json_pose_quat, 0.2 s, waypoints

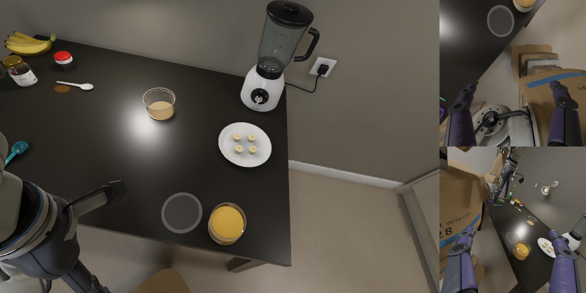R 307 -82 321, -20 96 -19, 91 25 33, 126, tips 0 -74 146, 0 74 147. L 160 234 275, 0 0 -100, 0 -100 0, 126, tips 0 75 146, 0 -74 147. Camera 256 106 636, 41 40 -82, 81 -58 12
{"right": {"position": [0.307, -0.082, 0.321], "rotation": [0.416, -0.377, -0.674, -0.480], "gripper": 0.126, "thumb": [0.000, -0.074, 0.146], "index": [0.000, 0.074, 0.147]}, "left": {"position": [0.160, 0.234, 0.275], "rotation": [0.000, 1.000, 0.001, -0.001], "gripper": 0.126, "thumb": [0.000, 0.075, 0.146], "index": [0.000, -0.074, 0.147]}}

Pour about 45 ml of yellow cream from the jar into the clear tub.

{"right": {"position": [0.307, -0.082, 0.320]}, "left": {"position": [0.168, 0.235, 0.272], "rotation": [0.004, 1.000, -0.008, 0.008]}}
